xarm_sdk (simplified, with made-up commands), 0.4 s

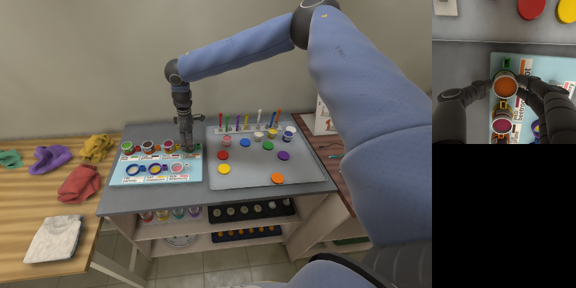R 788 -64 64, -1 0 -100, -98 21 1, 46, tips 0 -34 177, 15 34 178, -15 35 179. Base. Head -15 46. Camera 136 -26 721, 67 -18 -72, -26 -97 0
arm.set_servo_cartesian([787.9, -63.9, 63.5, 179.2, 0.0, -101.9])
arm.set_gripper_position(256)
arm.move_thumb(0.0, -34.0, 176.8)
arm.move_index(15.2, 33.8, 178.3)
arm.move_middle(-15.2, 34.7, 178.6)
base.move(0.0, 0.0, 0.0)
head.move(-15.2, 46.0)

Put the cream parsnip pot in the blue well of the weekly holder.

arm.set_servo_cartesian([787.6, -68.8, 92.6, 179.2, 0.0, -102.7])
arm.set_gripper_position(389)
arm.move_thumb(0.0, -47.1, 176.9)
arm.move_index(15.2, 45.4, 178.3)
arm.move_middle(-15.2, 45.8, 178.6)
